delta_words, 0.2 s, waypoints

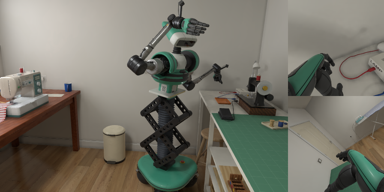R 314 -66 1207, 92 20 -34, -36 9 -93, 96, tips 15 -12 123, 21 106 124, 4 106 125, -13 107 122, -28 104 102. L 801 436 2296, 36 93 -2, -8 1 -100, 37, tips 15 -11 112, 15 -83 114, 6 -43 74, -10 -40 66, -22 -39 59. Base. Camera 555, 0 25 97, 100 -1 0

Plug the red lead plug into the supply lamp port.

done
